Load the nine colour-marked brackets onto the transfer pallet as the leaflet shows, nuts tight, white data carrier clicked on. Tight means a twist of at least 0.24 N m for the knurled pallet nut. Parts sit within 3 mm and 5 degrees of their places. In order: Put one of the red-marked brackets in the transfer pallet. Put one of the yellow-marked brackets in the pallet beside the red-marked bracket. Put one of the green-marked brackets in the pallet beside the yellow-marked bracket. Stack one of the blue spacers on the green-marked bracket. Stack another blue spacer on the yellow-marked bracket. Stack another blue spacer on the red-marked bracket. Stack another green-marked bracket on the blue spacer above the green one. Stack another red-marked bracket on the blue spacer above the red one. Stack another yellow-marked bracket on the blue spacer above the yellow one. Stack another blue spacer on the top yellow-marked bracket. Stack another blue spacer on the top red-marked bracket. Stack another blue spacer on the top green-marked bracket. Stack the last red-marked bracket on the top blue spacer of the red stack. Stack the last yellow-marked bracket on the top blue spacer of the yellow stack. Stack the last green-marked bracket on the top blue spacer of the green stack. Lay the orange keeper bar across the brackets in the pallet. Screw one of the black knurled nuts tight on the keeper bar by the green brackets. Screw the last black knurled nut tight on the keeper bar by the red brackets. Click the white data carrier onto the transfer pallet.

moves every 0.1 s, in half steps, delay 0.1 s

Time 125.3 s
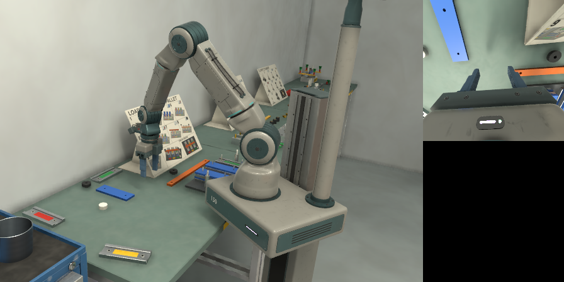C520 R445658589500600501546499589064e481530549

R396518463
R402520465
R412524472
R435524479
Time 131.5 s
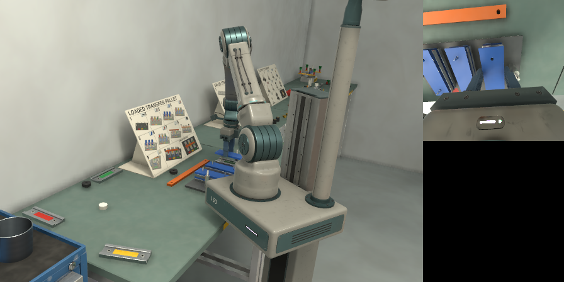C520 R529656649500600499546501589047e522530593

R500512500
R500512500
R498512499
R498510499
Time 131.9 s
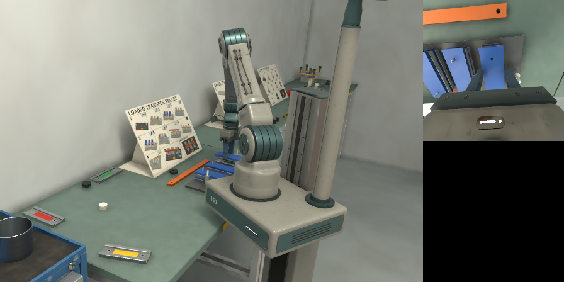C520 R529659649500600499546501589047e522532595

R500512500
R500512500
R500512500
R500512500
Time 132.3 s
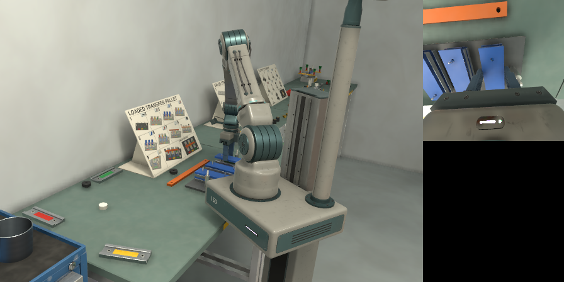C520 R529661649500600499546501589047e522533596

R498512499
R498508499
R498504499
hold
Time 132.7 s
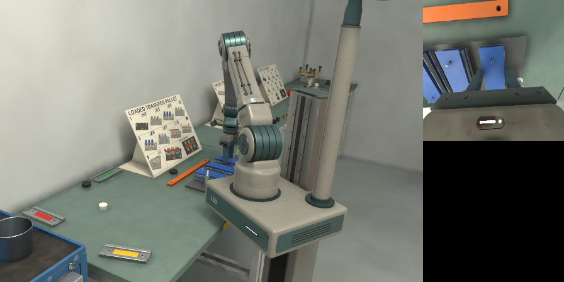C520 R529663649500600499546501589047e522534597

hold
R500500500500500500510
hold
hold
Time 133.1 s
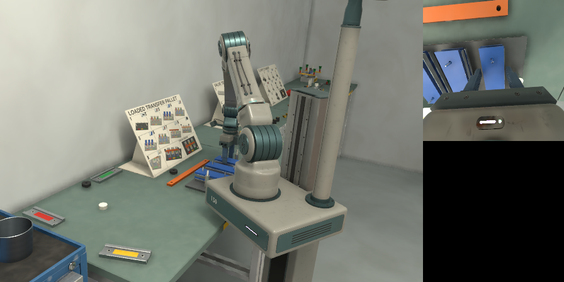C520 R529663649500600499546501589057e522534597

R500500500
R500496500
R498478499
R493454495
R474440478
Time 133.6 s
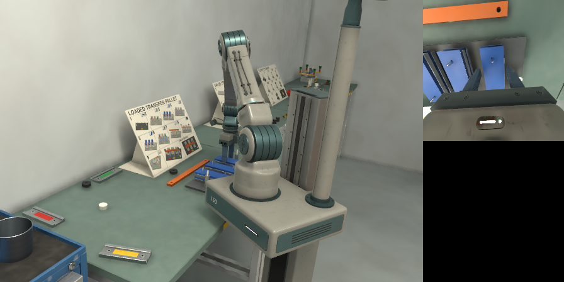C520 R528661649500600499546501589057e522533597

R453440463500500500506
R428458444e464464437
R415478434500500500511
R406496428
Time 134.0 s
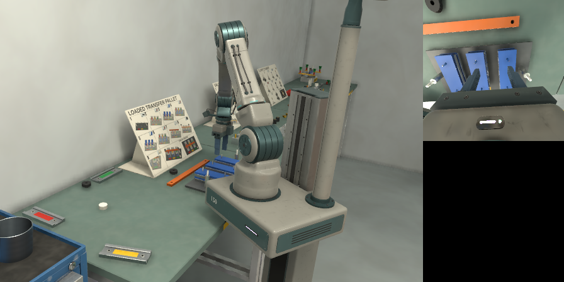C520 R515650639500600499546501589068e516524583

R406502428
R408506429
R408508429
R406508428
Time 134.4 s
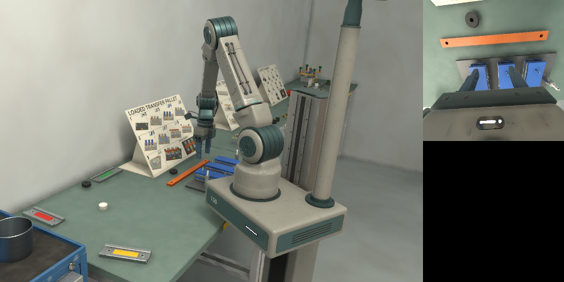C520 R496651625500600499546501589068e507522573

R406508428
R406508428500500500500
R408508429
R406508428
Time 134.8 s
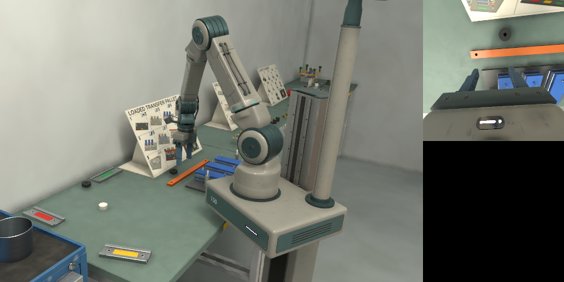C520 R480652612500600500546500589068e501522567

R406508428
R406508428
R408508431
R408508429
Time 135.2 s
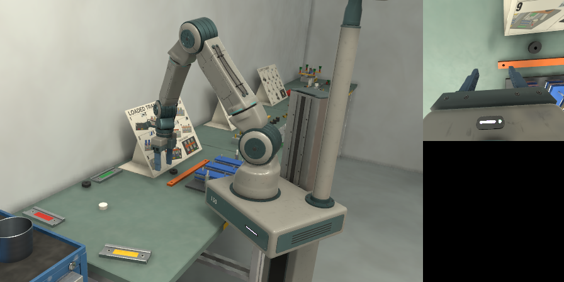C520 R458654596500600499546500589068e490525555

R408508429
R406508428
R406508428
R406508430
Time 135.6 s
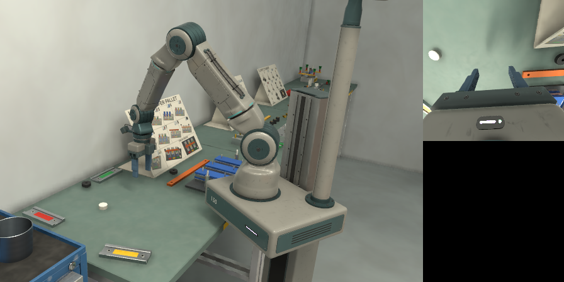C520 R439656582500600499546501589068e481529545

R408508431
R408508431502500501500
R406508428e460538446
R406508428e461542449
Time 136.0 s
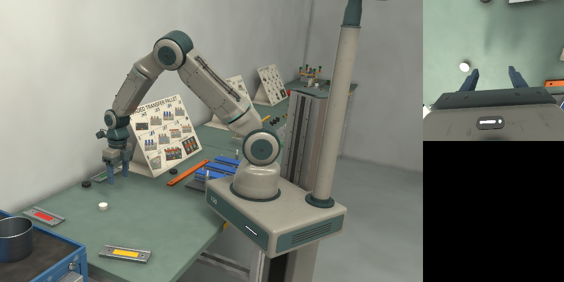C520 R422657569500600500546500589068e475534538

R406508428e462546456
R406508430e464550461
R406508428e463554463
R406508428e465558466
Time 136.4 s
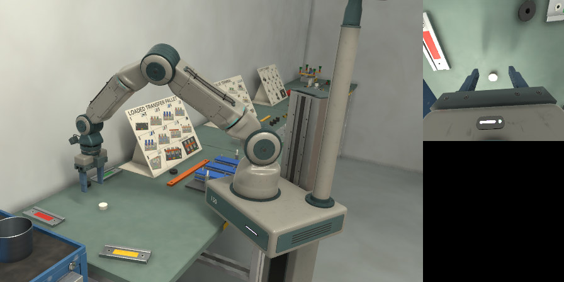C520 R401659553500600500546500589068e465546527

R406508428e466564468
R408510429
R408512431
R414514436
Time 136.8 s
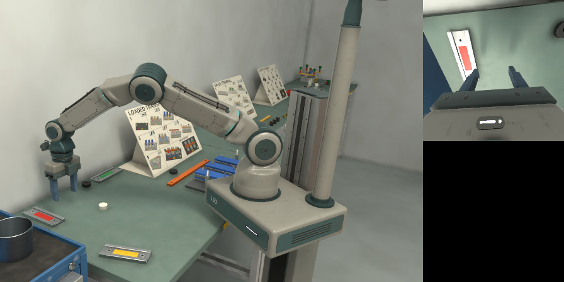C520 R385661541500600500546500589068e460557522

R424518442
R446520458
R465522475
R482514490
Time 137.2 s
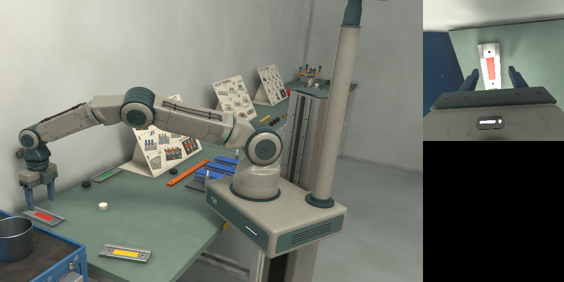C520 R370665530500600500546500589068e453576520

hold
hold
hold
R501514498
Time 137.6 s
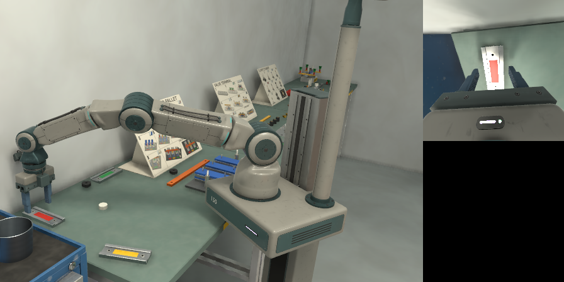C520 R370666529500600500546500589068e452578521

R503530499
R503540499
R500536500
R499524502
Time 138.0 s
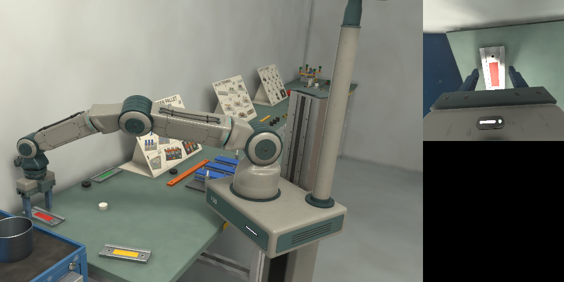C520 R370672529500600500546500589068e452580521

R500512500
hold
hold
R500500500500500500460
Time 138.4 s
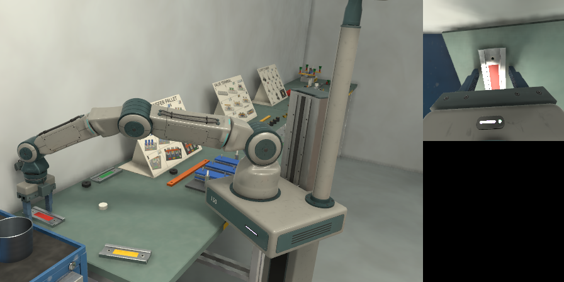C520 R370674529500600500546500589068e451583521

R500500500500500500460
R500500500500500500460
R500500500500500500490
R502496501500500500490
R510482506500500500490
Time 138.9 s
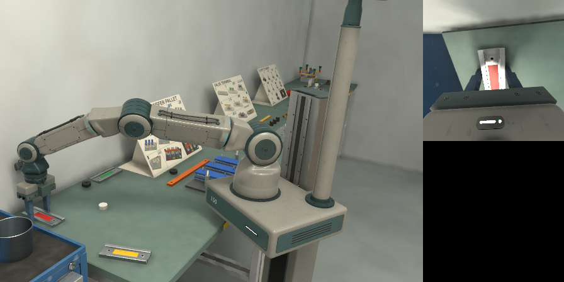C520 R370674529500600500546500589051e451583521

R522464514
R549452529
R575454542
R592462554
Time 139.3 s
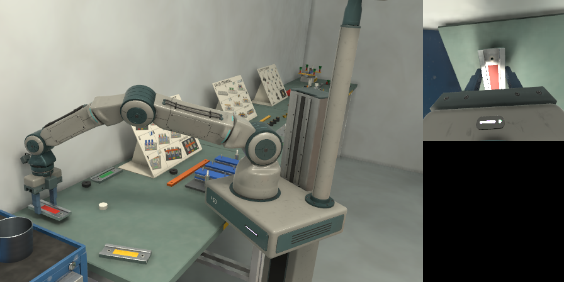C520 R379666534499600500546500589052e456566520

R597472558
R597480558
R597482558
R600482557e540434519
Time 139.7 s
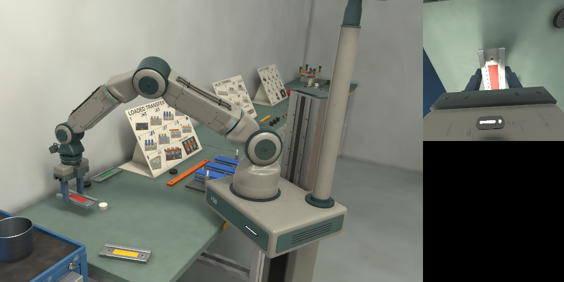C520 R398662546499600500546500589052e464548524

R599484559
R599484559
R599482559
R599482559
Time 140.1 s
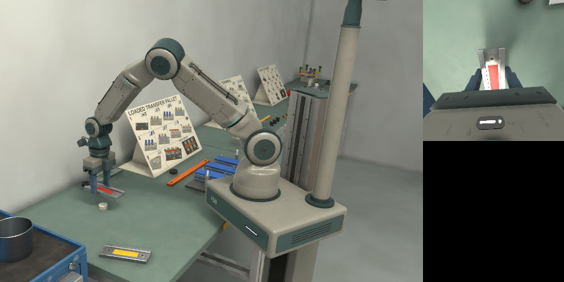C520 R416659556499600500546500589052e470539528

R598484556
R598484556
R597484558
R597482558
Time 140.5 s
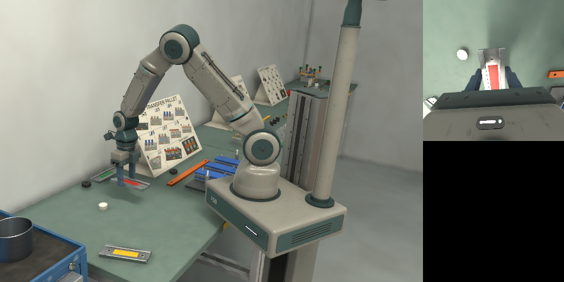C520 R436656568499600500546500589052e480529535

R597484558
R598484556
R600484557
R600482557
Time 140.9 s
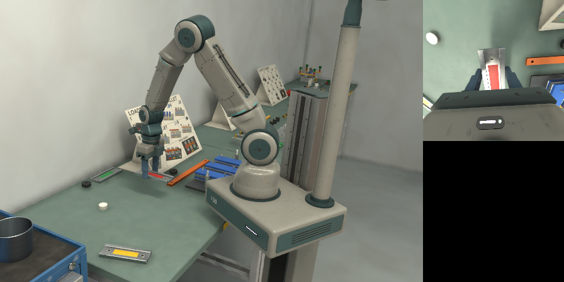C520 R458653581499600500546500589052e492520546

R597484558
R597484558
R597484558
R598484556
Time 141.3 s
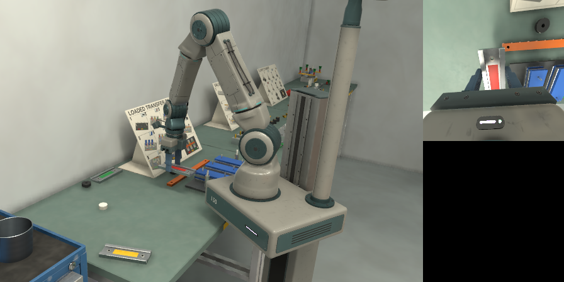C520 R478649592499600500546500589052e503516553

R598484556
R597488558
R595496557
R587512552
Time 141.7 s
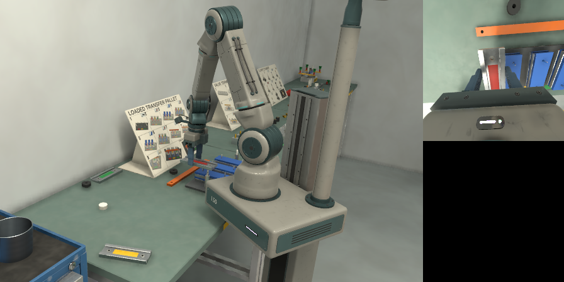C520 R495647602499600500546500589052e511514558

R573526544
R546534526
R522534514
R506522502
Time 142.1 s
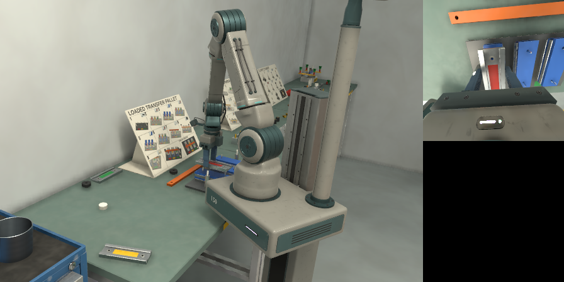C520 R509654610500600500546500589052e514517569

hold
hold
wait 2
R500500500
R500504500
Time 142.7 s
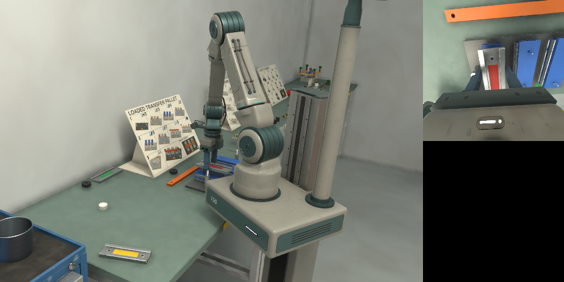C520 R509655610500600500546500589052e514517570

R500508500
R500510500
R500508500
R500508500
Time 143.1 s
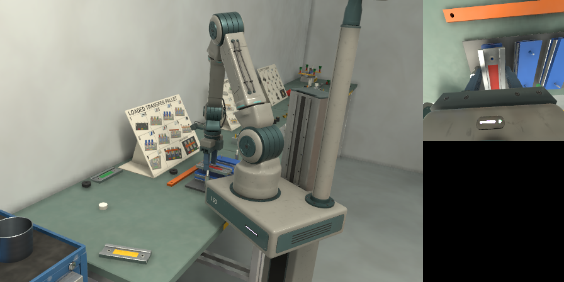C520 R509656610500600500546500589052e514518572

R500508500
R500510500
R498510499
R498510499
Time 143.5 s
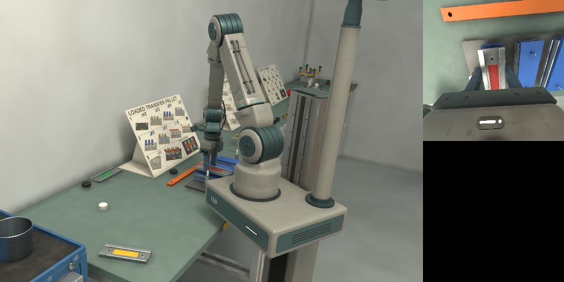C520 R509658610500600500546500589052e513519573

R498510499
R498510499500500500500
R498508499
hold
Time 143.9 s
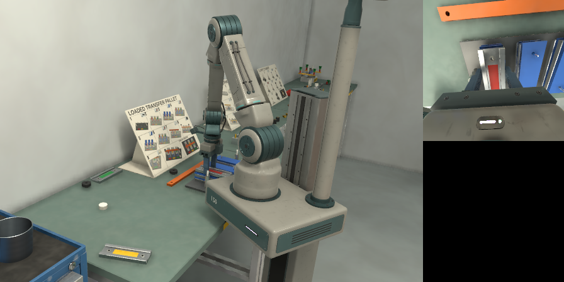C520 R509660610500600501546500589052e513521575

hold
hold
R498500499500500500510
hold
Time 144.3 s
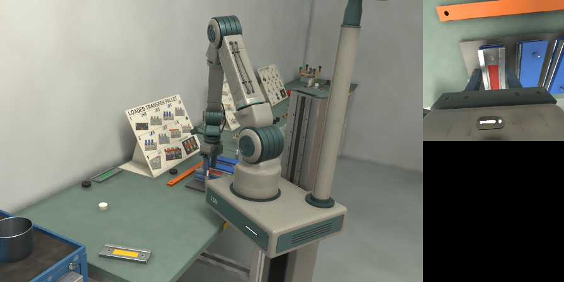C520 R509661610500600501547499589052e513521576

R500500500
hold
R500488500
R499464497
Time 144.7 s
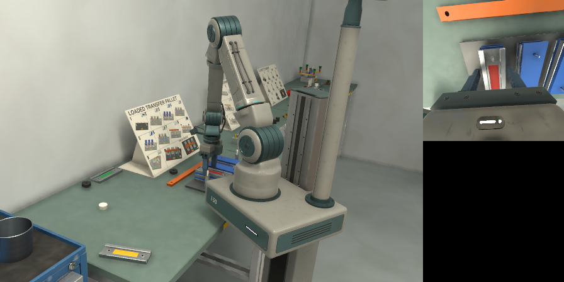C520 R508661610500600501546499589062e512521576

R487446484
R471440462500498500500
R453454437500494500503
R439476418500492500500
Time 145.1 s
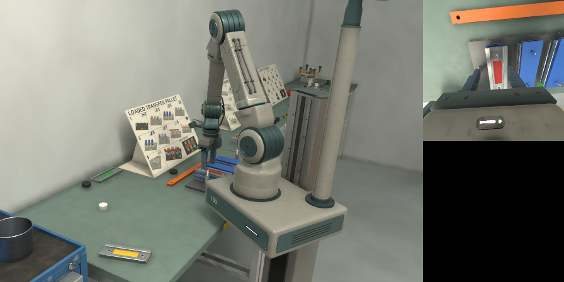C520 R506652607500600501546499589062e514515566

R431498410500492500503
R428510407498492499500
R429516405498492499500
R432516402500492500500
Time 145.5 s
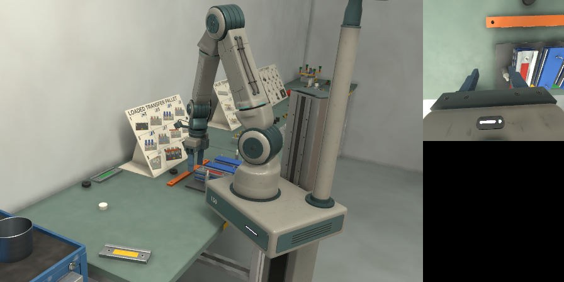C520 R492650590500600501541499591068e511513553

R438516400500492500500
R441514397499492502500
R446514397499492502500
R446512395497492501500
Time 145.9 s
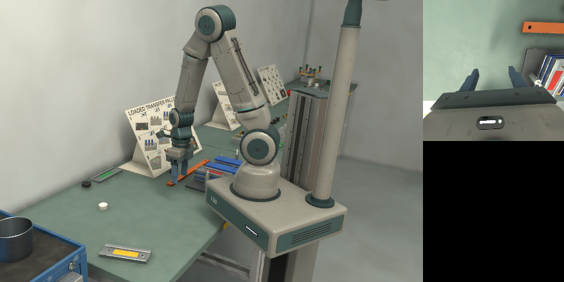C520 R478653567500600501535499594068e502514541

R449512394498492499500
R452512393500492500500
R455512390500492500500
R457510391499492502500e483514428
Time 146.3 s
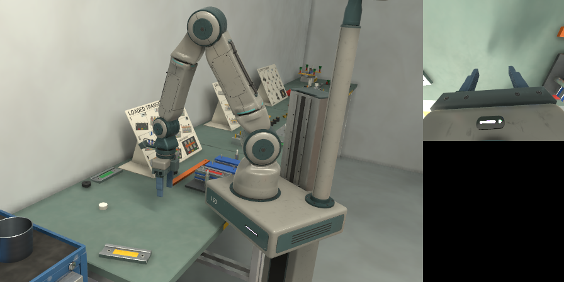C520 R469656548500600501531499595068e498516531

R458510389497490501500
R459510390499490502500
R462512389500492500500
R462510389500492500500
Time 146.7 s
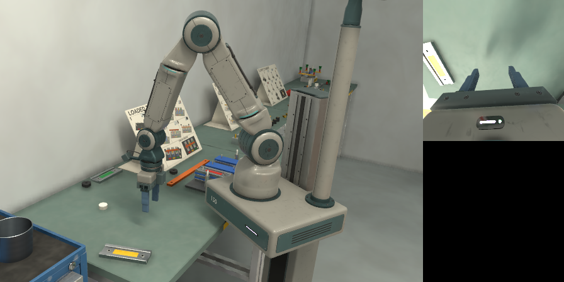C520 R460658526500600500525500597068e495519516

R460510388498492499500
R460512388498492499500
R462514393500492500500
R466518401499492502500
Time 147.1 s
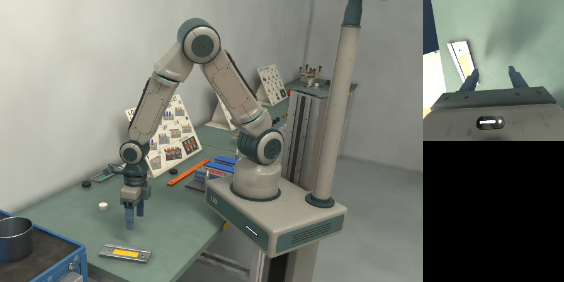C520 R452660503500600500520500598068e493524501

R472520421499494502500
R483524447
R489520474
R496510490
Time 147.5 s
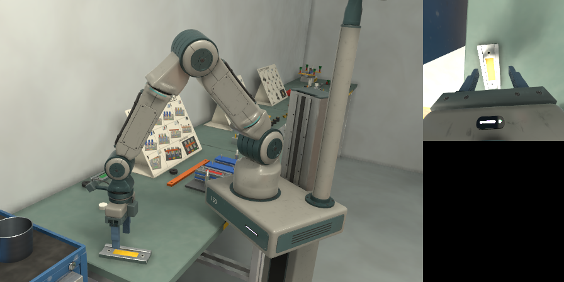C520 R446664486500600501516499599068e492530491

hold
hold
hold
R500516500
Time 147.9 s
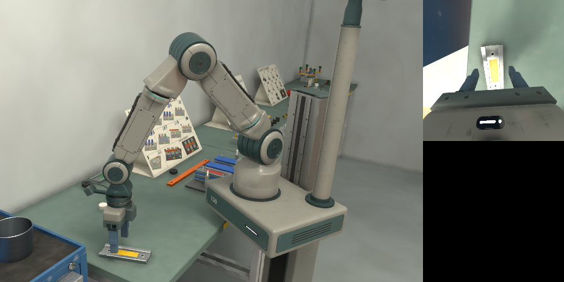C520 R446666485500600500516500599068e491531490

R500530500
R500538500
R498534499
R499524502
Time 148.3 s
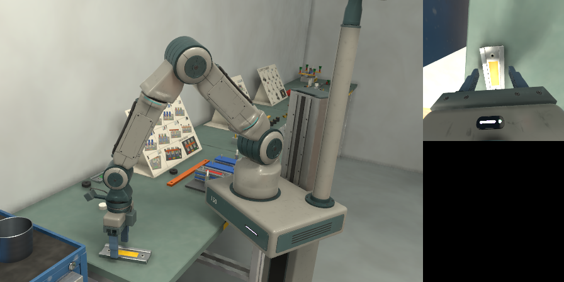C520 R445670485500600500516500599068e488534490

R500514500
R500504500
hold
R500500500500500500460
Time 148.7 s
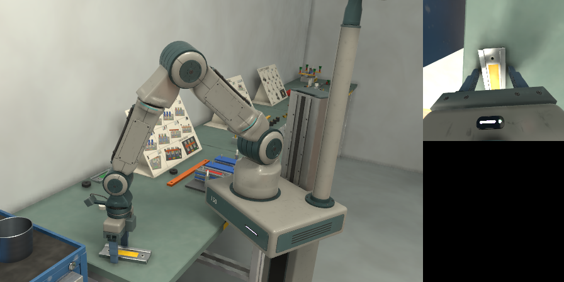C520 R445674485500600500516500599068e486537489

R500500500500500500460
R500500500500500500460
R500500500500500500490
R501496503500500500490
R504480512500500500490
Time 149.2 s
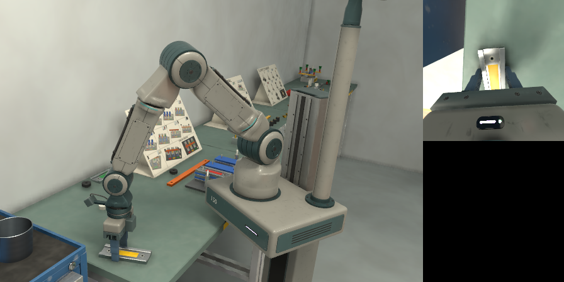C520 R445674485500600500516500599051e486537489

R508462527
R519452558498502499500
R530456584498506499500
R537464604500508500500
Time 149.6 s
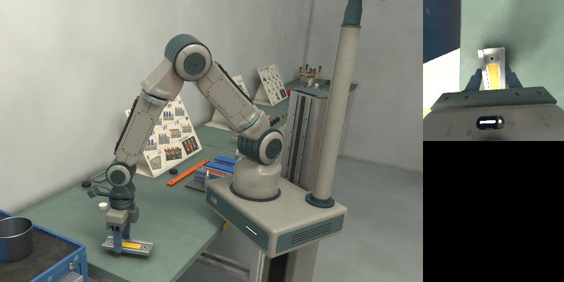C520 R448667493500600500516500599052e489529498

R539474609501508498500
R539480609501506498500
R538482611500506500500
R538482611500506500500
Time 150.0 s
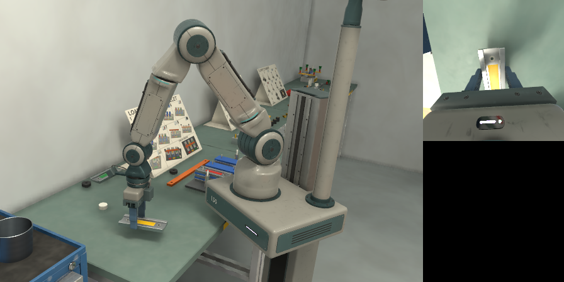C520 R456662515500600499521501598052e492522513

R540482612501508498500
R541482610501508498500
R543480609500508500500
R545480610500506500500
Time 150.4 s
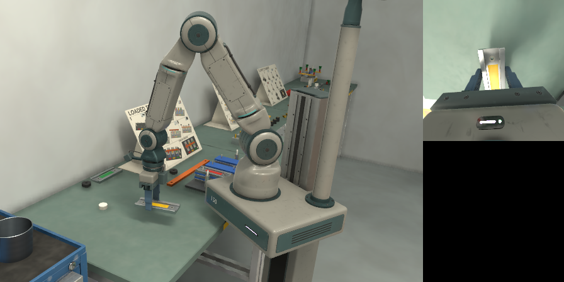C520 R463659534500600499526501597052e494518524

R546482608502506501500
R547482606503508499500
R549482605501508498500
R552480604501508498500
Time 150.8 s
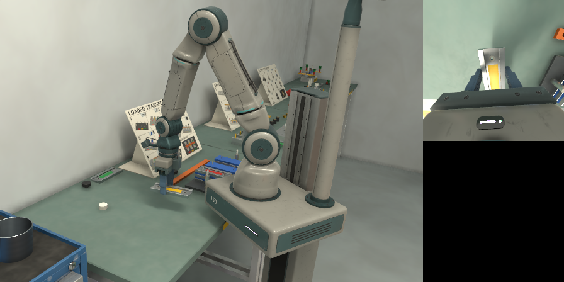C520 R472655557499600500530500595052e500515538

R554480605500506500500
R557480602500506500500
R560482601500508500500
R560482599501508498500
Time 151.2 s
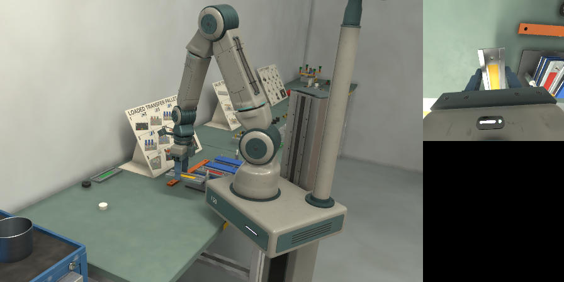C520 R483651578499600499534501594052e507513549

R562480600501508498500e522500535
R563478598500506500500e523502533
R566480597502506501500
R568480596502508501500
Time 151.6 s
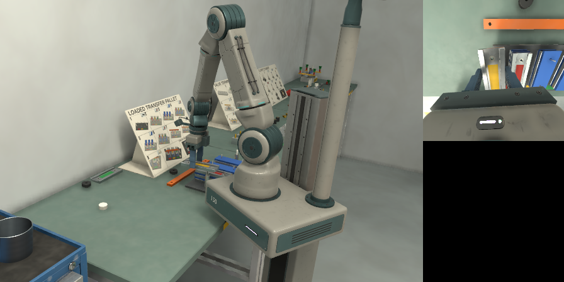C520 R496647598500600499539501592052e513512557

R568482596501508498500
R566490595501506498500
R564504592501506498500
R554526577500506500500
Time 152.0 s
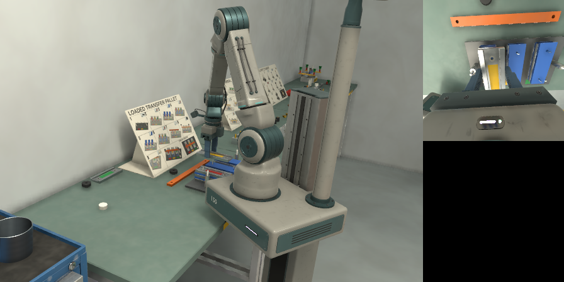C520 R512644619500600500544500590052e517515569

R541544558500504500500
R522548531
R506540511
R501524498
